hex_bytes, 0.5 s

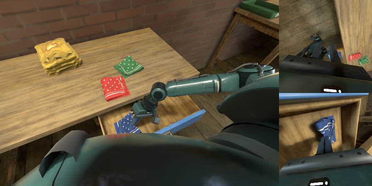R -28 557 255, -50 83 -26, -74 -56 -38, 2. L -421 211 6, 2 100 9, 14 -9 99, 29. Base. Head -25 52. Camera 1305, 0 79 62, 100 0 0

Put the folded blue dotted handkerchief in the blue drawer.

80971B8737E47F67F7FFF800800800800800800BD9800800800800800
